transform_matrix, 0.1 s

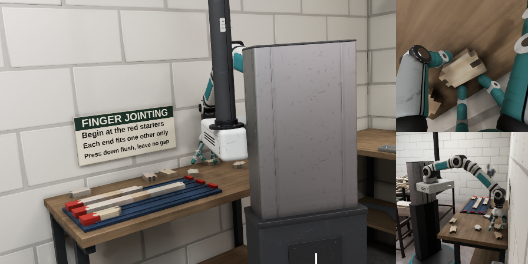R 743 78 25, 0 0 -100, 97 26 0, 59, tips 0 -37 146, 112 -36 130, 22 30 146, -22 31 146, -112 -37 130. Base. Camera -995 413 439, 98 -16 -15, -17 -98 -7
matrix: -0.257 0.966 0.000 0.743 0.966 0.257 0.001 0.078 0.001 0.001 -1.000 0.025; gripper: 0.059; thumb: 0.000 -0.037 0.146; index: 0.112 -0.036 0.130; middle: 0.022 0.030 0.146; ring: -0.022 0.031 0.146; little: -0.112 -0.037 0.130
base: 0.000 0.000 0.000

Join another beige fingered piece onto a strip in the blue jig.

matrix: -0.258 0.966 0.001 0.743 0.966 0.258 0.001 0.078 0.001 0.002 -1.000 0.021; gripper: 0.043; thumb: 0.000 -0.028 0.146; index: 0.113 -0.036 0.129; middle: 0.016 0.023 0.146; ring: -0.017 0.022 0.146; little: -0.113 -0.037 0.129
